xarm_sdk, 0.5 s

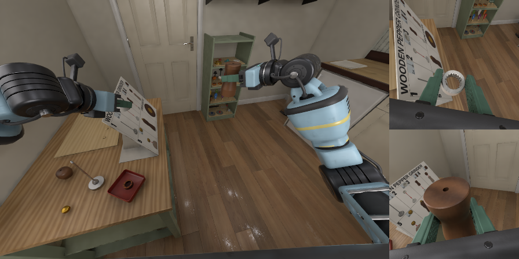R 655 -152 377, 71 62 -34, 66 -75 0, 46. L 563 221 330, 77 -21 -61, -26 -96 0, 37. Base. Camera 183 -4 566, 72 -3 -69, -4 -100 0
right.set_servo_cartesian([655.4, -152.0, 377.4, 179.8, -70.3, 41.6])
right.set_gripper_position(355)
left.set_servo_cartesian([562.7, 221.0, 330.1, -179.6, -52.5, -15.7])
left.set_gripper_position(285)
base.move(0.0, 0.0, 0.0)

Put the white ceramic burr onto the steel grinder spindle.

right.set_servo_cartesian([655.2, -151.8, 377.7, 179.8, -70.4, 41.6])
right.set_gripper_position(280)
left.set_servo_cartesian([562.5, 221.5, 330.0, -179.6, -52.5, -15.7])
left.set_gripper_position(211)
base.move(1.2, -2.8, 5.5)
